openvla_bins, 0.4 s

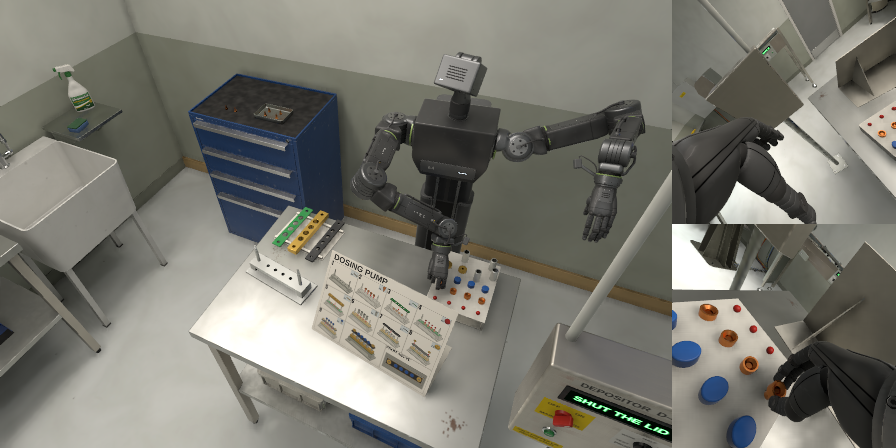R 354 201 1474, 5 69 72, -22 72 -66, 15, tips 12 24 104, 20 52 105, 5 52 105, -8 34 53, -18 33 48. L 688 1 1189, 5 69 72, 34 -69 64, 81, tips 13 10 103, 18 -89 104, 3 -90 105, -11 -90 102, -24 -88 86. Base. Camera 2197, -5 -69 -72

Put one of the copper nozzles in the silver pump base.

87 104 125 128 128 128 1 128 128 128 128 128 128 128 128 128 128 128 126 128 128 127 128 128 128 128 128 128 255 128 128 128 128 128 128 128 128 128 128 128 128 128 128 128 128 128 128
